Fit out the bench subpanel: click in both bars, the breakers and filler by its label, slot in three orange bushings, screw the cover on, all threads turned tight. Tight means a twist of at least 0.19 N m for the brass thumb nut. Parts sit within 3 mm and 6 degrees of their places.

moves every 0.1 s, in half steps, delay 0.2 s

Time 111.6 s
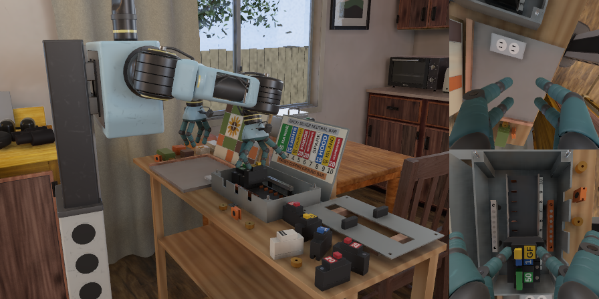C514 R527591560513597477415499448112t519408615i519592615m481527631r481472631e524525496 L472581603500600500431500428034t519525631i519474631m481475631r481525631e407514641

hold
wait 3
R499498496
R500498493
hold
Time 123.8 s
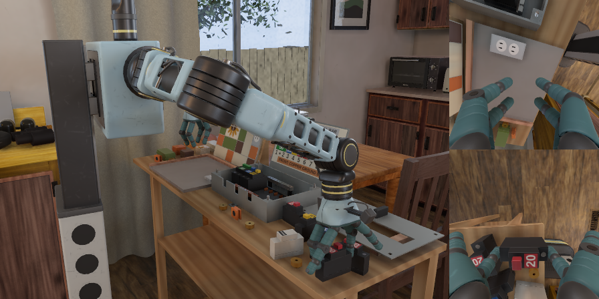C514 R558597432507599488412500452112t519408615i519592615m481544633r481455632e494511403 L472581602499600500431500428034t519525631i519474631m481475631r481525631e407514640

R471428624500498500500
R466460645
R464484656
R462494660500498500500e587518556
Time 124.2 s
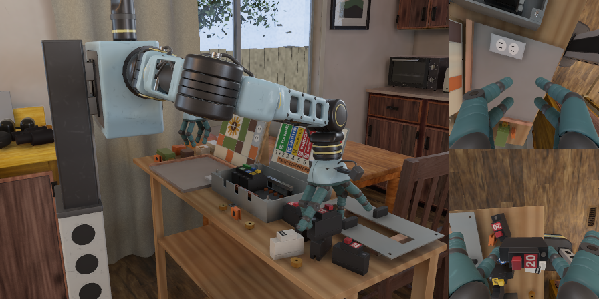C514 R555584446507599488412500452112t519408615i519592615m481544633r481455632e495510403 L472581603500600500431500428034t519525631i519474631m481475631r481525631e407514640

R460500661e594518573
R459500660500496500500e595516585
R459500660e595512599
R459500660e588516606
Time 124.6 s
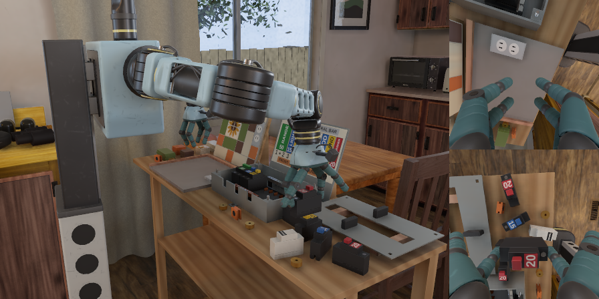C514 R549583474507599487413500451112t519408615i519592615m481544633r481455632e511514415 L472581603500600500431500428034t519525631i519474631m481475631r481525631e407514641

R461500658e583518623
R461502658503498500500e572520628
R459502660e562518638
R460502661503498500500
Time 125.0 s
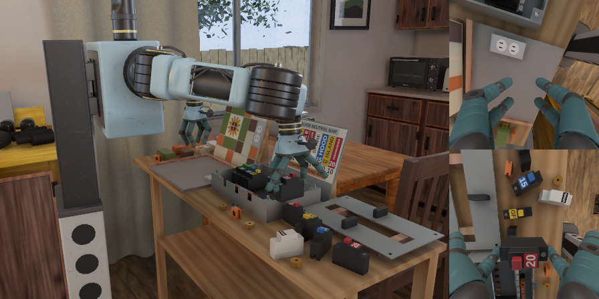C514 R544584497507599487413500450112t519408615i519592615m481544633r481455632e522516428 L472581603500600500431500428034t519525631i519474631m481475631r481525631e407514640

R460500661
R460502661503498500500
R459506660
R460516654503498500500
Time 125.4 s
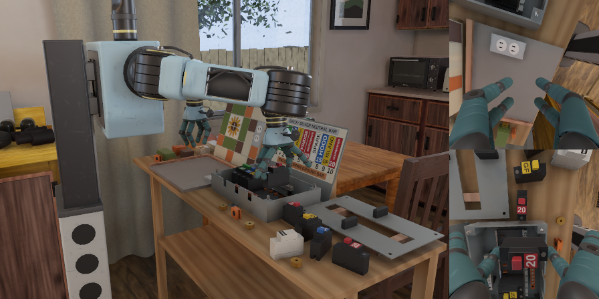C514 R538584526507599487414499449112t519408615i519592615m481544633r481455632e532519457 L472581603500600500431500428034t519525631i519474631m481475631r481525631e407514640

R465540636
R471562611
R481568573
R491558539
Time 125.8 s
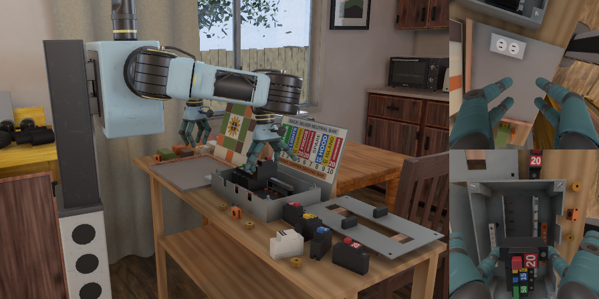C514 R532590549506599487414499449112t519408615i519592615m481544633r481455632e530523480 L472581603500600500431500428034t519525631i519474631m481475631r481525631e407514640

R495536513
R500518503
R499506498502498499500
hold
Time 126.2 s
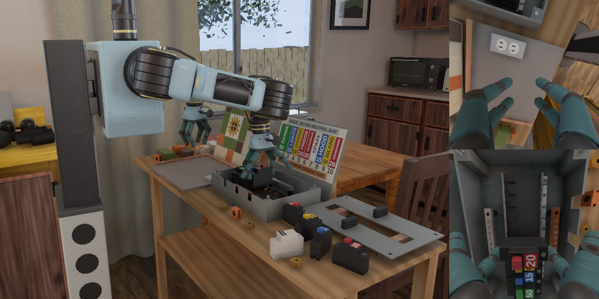C514 R531597554507599488414500449112t519408615i519592615m481544633r481455632e528527485 L472581603500600500431500428034t519525631i519474631m481475631r481525631e407514640

hold
hold
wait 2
R501498494
hold
